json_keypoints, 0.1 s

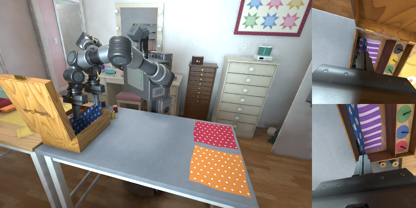R 455 60 177, 3 2 -100, 58 -81 0, 2. L 595 160 177, 14 10 -98, 59 -81 0, 2. Base. Camera 735 958 590, -59 -69 -42, -77 64 3
{"right": {"points": [451.3, 58.3, 296.9, 448.3, 69.3, 176.9, 461.1, 51.5, 176.9]}, "left": {"points": [578.3, 148.0, 295.0, 601.5, 151.5, 176.8, 588.7, 169.3, 176.9]}, "base": [0.0, 0.0, 0.000]}

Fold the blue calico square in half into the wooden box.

{"right": {"points": [451.3, 58.2, 296.9, 448.8, 68.5, 177.0, 460.4, 52.2, 177.0]}, "left": {"points": [578.3, 148.1, 295.1, 601.1, 152.2, 176.9, 589.2, 168.7, 177.0]}}
